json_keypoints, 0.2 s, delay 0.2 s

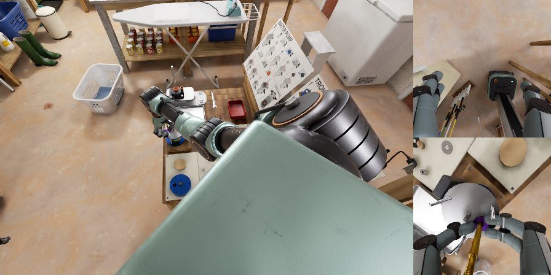R 576 -338 924, -2 -10 -99, -1 99 -10, 13, tips 0 -19 130, 12 12 131, -12 11 131. L 552 337 1086, 0 0 -100, 0 -100 0, 126, tips 0 75 145, 12 -74 147, -12 -74 147. Base. Head -50 57. Camera 100 -53 1674, 35 -42 -84, -76 -64 0
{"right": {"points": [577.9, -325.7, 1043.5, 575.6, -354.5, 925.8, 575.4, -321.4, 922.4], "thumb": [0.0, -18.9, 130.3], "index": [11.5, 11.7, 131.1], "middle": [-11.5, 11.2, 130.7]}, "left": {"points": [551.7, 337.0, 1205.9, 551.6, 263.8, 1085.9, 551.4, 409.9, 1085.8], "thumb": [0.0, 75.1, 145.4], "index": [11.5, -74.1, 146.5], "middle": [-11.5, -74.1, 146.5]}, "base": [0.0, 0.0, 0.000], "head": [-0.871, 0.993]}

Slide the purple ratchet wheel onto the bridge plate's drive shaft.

{"right": {"points": [578.2, -325.6, 1067.3, 575.9, -356.1, 949.9, 575.6, -319.6, 946.1], "thumb": [0.0, -21.1, 130.3], "index": [11.5, 13.8, 131.1], "middle": [-11.5, 13.3, 131.0]}, "left": {"points": [552.0, 336.9, 1205.8, 551.8, 263.7, 1085.9, 551.6, 409.8, 1085.7]}, "base": [-0.1, 0.0, 0.000]}
